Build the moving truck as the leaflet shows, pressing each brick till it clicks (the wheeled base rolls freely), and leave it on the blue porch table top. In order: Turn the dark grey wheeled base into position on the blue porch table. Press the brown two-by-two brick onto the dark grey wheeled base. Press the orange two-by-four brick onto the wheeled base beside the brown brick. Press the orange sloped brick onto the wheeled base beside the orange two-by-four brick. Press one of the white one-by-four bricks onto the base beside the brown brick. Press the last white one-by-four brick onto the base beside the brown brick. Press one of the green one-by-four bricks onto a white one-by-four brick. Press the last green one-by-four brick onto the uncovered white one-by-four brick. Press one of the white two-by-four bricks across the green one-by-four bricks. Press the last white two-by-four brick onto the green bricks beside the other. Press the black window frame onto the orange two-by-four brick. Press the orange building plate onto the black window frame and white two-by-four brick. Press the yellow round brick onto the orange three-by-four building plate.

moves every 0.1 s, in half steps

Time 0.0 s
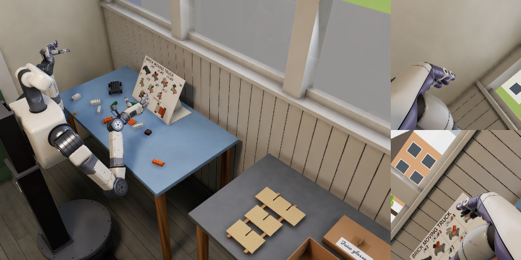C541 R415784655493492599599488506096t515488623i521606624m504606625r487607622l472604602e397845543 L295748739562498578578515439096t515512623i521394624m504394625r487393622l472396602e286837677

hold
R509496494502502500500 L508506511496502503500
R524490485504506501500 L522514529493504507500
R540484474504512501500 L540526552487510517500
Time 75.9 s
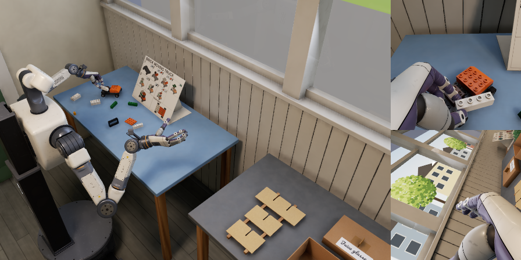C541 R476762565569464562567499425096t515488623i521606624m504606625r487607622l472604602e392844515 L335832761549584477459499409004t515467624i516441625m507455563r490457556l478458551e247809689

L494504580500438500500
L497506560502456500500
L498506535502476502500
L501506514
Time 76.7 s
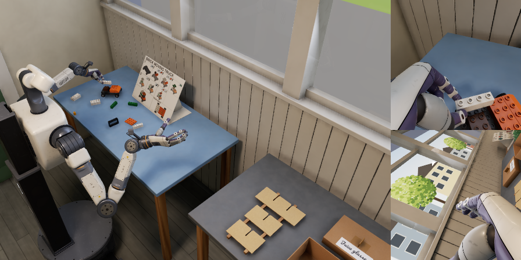C541 R476762565569464562567499425096t515488623i521606624m504606625r487607622l472604602e392844515 L334833774554584495492499400004t515467624i516441625m507455563r490457555l478458550e252811691

L497512496502490500500
L497526494502492500500
L500538498500496500500
L502534498
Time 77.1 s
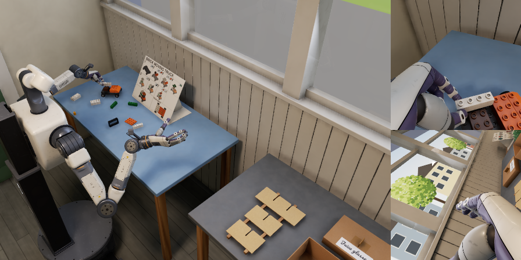C541 R476762565569464562567499425096t515488623i521606624m504606625r487607622l472604602e392844515 L334837774554584499497500400004t515467624i516441625m507455563r490457555l478458550e251813689

L504520497
L502506498
L502504498
L500506500
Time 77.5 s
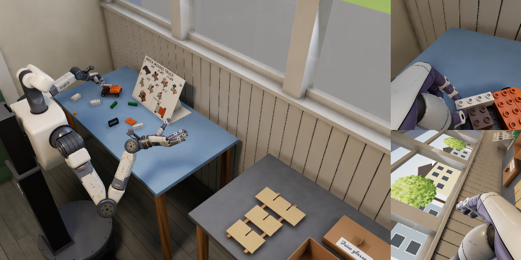C541 R476762565569464562567499425096t515488623i521606624m504606625r487607622l472604602e392844515 L334840773554584498497500400004t515467624i516441625m507455563r490457555l478458550e252814689

L500510500
hold
hold
hold
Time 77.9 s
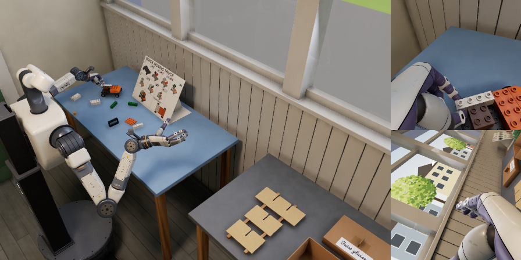C541 R476762565569464562567499425096t515488623i521606624m504606625r487607622l472604602e392844515 L334841773554584499497500400004t515467624i516441625m507455563r490457555l478458550e252814688

hold
Lt501493498i501507498
L500500500t500498499i500502499
L500498500t500501500i500499500
L500494500t500503500i500497500
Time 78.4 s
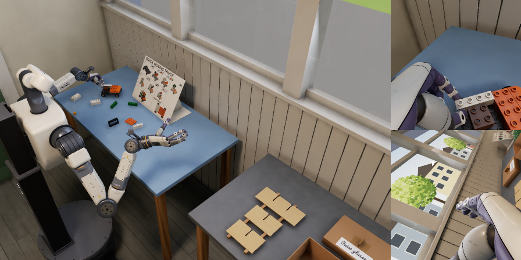C541 R476762565569464562567499425096t515488623i521606624m504606625r487607622l472604602e392844515 L334841773554584498497500400006t515468624i516440625m507455563r490457555l478458550e252814688

L502480502i500498500
L507466503
L518462511i499498500m500500502r500501502l500501501
L530470517m500503504r501504504l501503503
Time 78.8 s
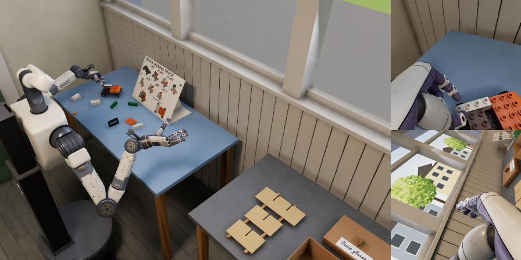C541 R476762565569464562567499425096t515488623i521606624m504606625r487607622l472604602e392844515 L335836774554584498497500400009t515470624i516438625m507455563r490457556l478458551e253813690

L532486520i500498500m500500505r500501505l500502504
L528500517t500501501m500502506r500501503l501501506
L516512511m500500507r500500506l501500505
L507516505
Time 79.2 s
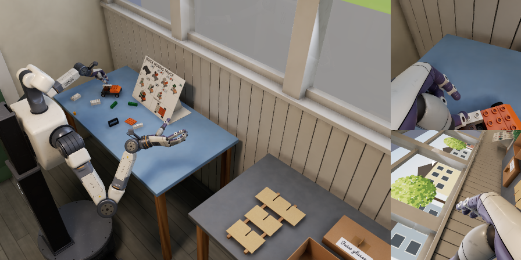C541 R476762565569464562567499425096t515488623i521606624m504606625r487607622l472604602e392844515 L341835777554584498497500400010t515471624i516436625m507457570r490459561l478460557e260813692

L502522500i499499500r500501504l501501502
L500524498m499499502r500500502l500500501
L498526498l500500501
L498530498t497501500
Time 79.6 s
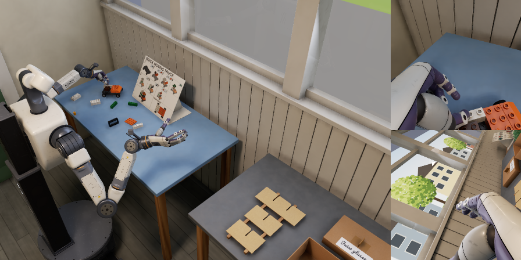C541 R476762565569464562567499425096t515488623i521606624m504606625r487607622l472604602e392844515 L341837777555584499497500400009t519470624i515435625m506457574r490460566l479461559e260814692

L500530500t495502500
Lt492502500
L500516502t490503500
L500506502t489503500
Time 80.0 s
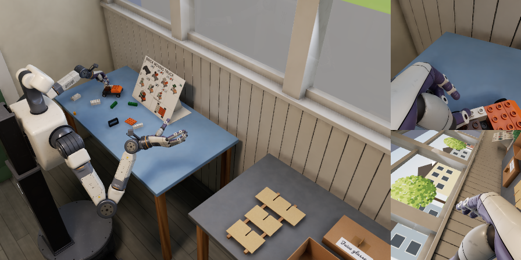C541 R476762565569464562567499425096t515488623i521606624m504606625r487607622l472604602e392844515 L341838777555583499497500400009t521470624i515435625m506456574r490460566l479461559e260815691

L500494502t488503500
L500486500t489503500
L500486500
Lt498502501
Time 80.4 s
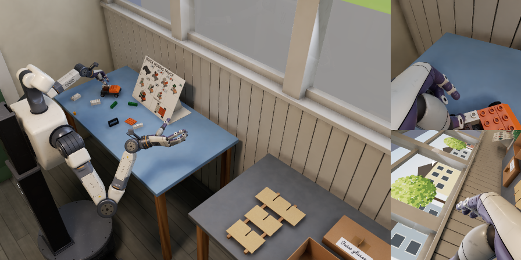C541 R476762565569464562567499425096t515488623i521606624m504606625r487607622l472604602e392844515 L341836777554584498497500400012t509472624i515435625m506456574r490460566l479461559e260814692

Lt505499500
Lt506498500
Lt505498500
L494498501
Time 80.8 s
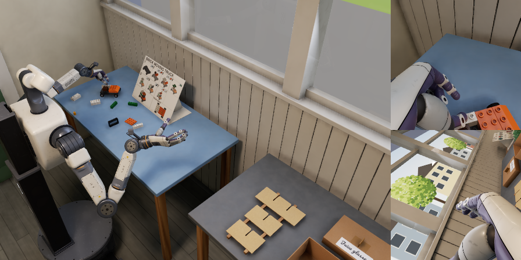C541 R476762565569464562567499425096t515488623i521606624m504606625r487607622l472604602e392844515 L341836777554584498497500400011t514471624i515435625m506456574r490460566l479461559e260814692

L488494502
L486496503t501500500
L492506501
L496518499
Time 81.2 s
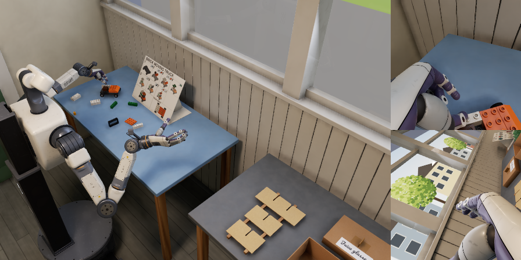C541 R476762565569464562567499425096t515488623i521606624m504606625r487607622l472604602e392844515 L339835778554584499497500400011t515471624i515435625m506456574r490460566l479461559e259813692

L500524498
L500526498
L500528500
L500530500t497500500
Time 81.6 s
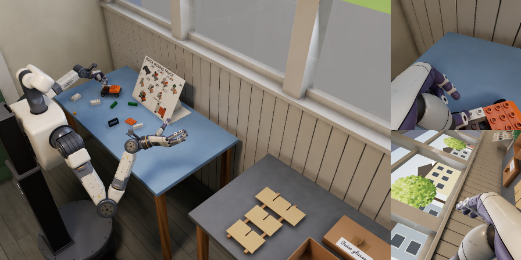C541 R476762565569464562567499425096t515488623i521606624m504606625r487607622l472604602e392843515 L339838777555584499497501400010t520471624i515435625m506456574r490460566l479461559e259814691

L500530500t494501500
L500522502t491500500e496500499
L500510502t489500500
L501498504t487500500
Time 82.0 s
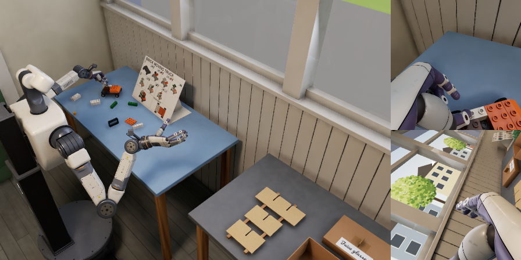C541 R476762565569464562567499425096t515488623i521606624m504606625r487607622l472604602e392844515 L339838777555584498497500400011t520471624i515435625m506456574r490460566l479461559e258814691

L500486502t488500500
L500484502t490500500
L500488500t495499500
Lt502500500
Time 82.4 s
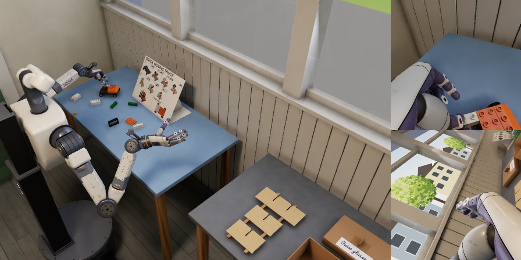C541 R476762565569464562567499425096t515488623i521606624m504606625r487607622l472604602e392844515 L339836777554584498497500400011t508471624i515435625m506456574r490460566l479461559e258813692

Lt506500500
Lt506500500
L500498500t504506500i500494500
L502484500t502508500i500492500
